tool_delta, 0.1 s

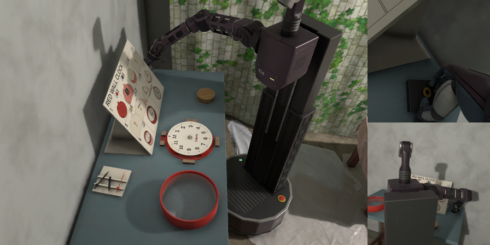R -204 1080 1404, 0 100 0, -94 0 -35, 16, tips 14 20 91, 14 60 92, 5 37 62, -8 34 56, -18 33 50. Base. Camera 1092, 1 72 70, 100 -1 0

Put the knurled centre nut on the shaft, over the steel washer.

R501500501500500500501t500499500m500500500r500500499l500500500 B500500500
